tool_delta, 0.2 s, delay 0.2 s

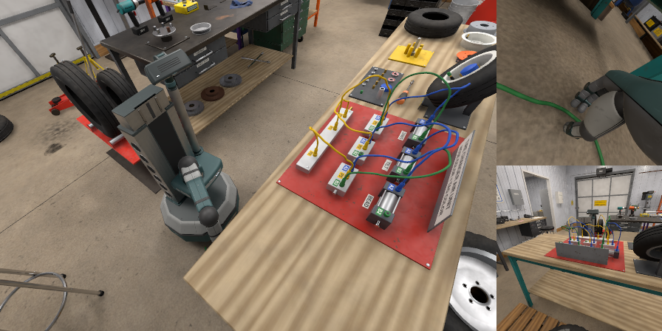R -183 1555 324, 0 100 0, 43 0 -90, 27, tips 15 26 124, 24 68 126, 7 69 126. Base. Camera 1570, -7 78 62, 100 8 0

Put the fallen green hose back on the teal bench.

R500499501500500500481t501513497i499491498m499492497 B500500500
